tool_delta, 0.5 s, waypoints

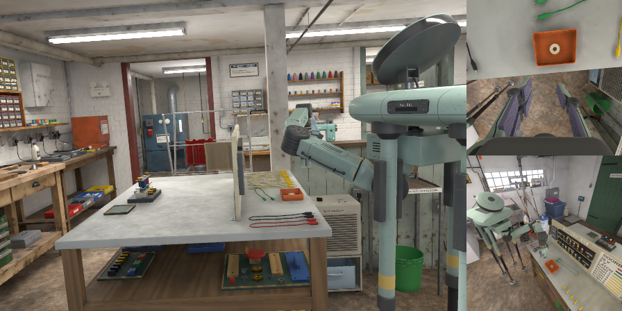R 322 286 1684, 0 100 0, 12 0 99, 45. Base. Camera 1316, -1 13 99, 100 6 0

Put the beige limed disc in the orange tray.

R466484472501500501500 B500500500
